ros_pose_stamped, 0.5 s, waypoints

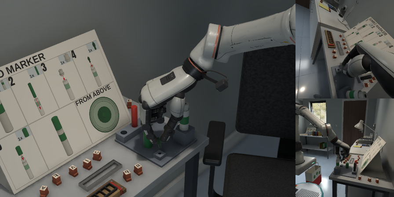R 571 -5 77, 2 5 -100, 65 76 5, 0, tips 21 54 176, 23 81 178, 9 62 95, -14 57 85, -30 58 76. Camera -64 743 812, 57 -63 -53, -74 -67 -1
pose: {position: {x: 0.5713, y: -0.0046, z: 0.0766}, orientation: {x: 0.345, y: 0.938, z: 0.028, w: 0.003}}
gripper: {position: 0.0000}
thumb: {thumb_x: 0.0210, thumb_y: 0.0542, thumb_z: 0.1765}
index: {index_x: 0.0230, index_y: 0.0810, index_z: 0.1776}
middle: {middle_x: 0.0095, middle_y: 0.0621, middle_z: 0.0950}
ring: {ring_x: -0.0136, ring_y: 0.0575, ring_z: 0.0847}
little: {little_x: -0.0298, little_y: 0.0575, little_z: 0.0763}

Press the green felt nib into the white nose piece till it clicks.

pose: {position: {x: 0.5765, y: -0.0604, z: 0.1548}, orientation: {x: 0.345, y: 0.932, z: 0.062, w: -0.091}}
thumb: {thumb_x: 0.0230, thumb_y: 0.0662, thumb_z: 0.1725}
index: {index_x: 0.0246, index_y: 0.0707, index_z: 0.1741}
middle: {middle_x: 0.0096, middle_y: 0.0632, middle_z: 0.0887}
ring: {ring_x: -0.0142, ring_y: 0.0601, ring_z: 0.0794}
little: {little_x: -0.0298, little_y: 0.0585, little_z: 0.0733}
